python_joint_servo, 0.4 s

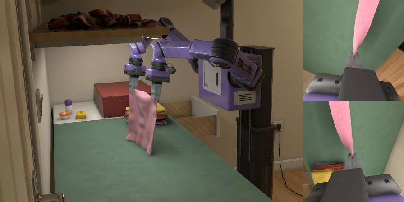R joints 143 30 48 106 -33 -78 -25, 494 -120 1036, 17 3 -99, 97 20 17, 4. L joints 125 39 75 114 -41 -102 24, 449 107 1038, 17 2 -99, -97 -20 -17, 4. Torso joints 704. Base. Camera 920 1683 1398, -27 -94 -22, -96 28 -4
right.servo_j([2.501, 0.523, 0.845, 1.847, -0.575, -1.370, -0.428])
right.gripper.move(0.004)
left.servo_j([2.174, 0.685, 1.301, 1.984, -0.714, -1.780, 0.417])
left.gripper.move(0.004)
torso.move(0.704)
base.move(0.000, 0.000, 0.000)

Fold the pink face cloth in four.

right.servo_j([2.666, 0.567, 0.841, 2.009, -0.525, -1.384, -0.302])
right.gripper.move(0.000)
left.servo_j([2.279, 0.752, 1.322, 2.106, -0.629, -1.823, 0.444])
left.gripper.move(0.000)
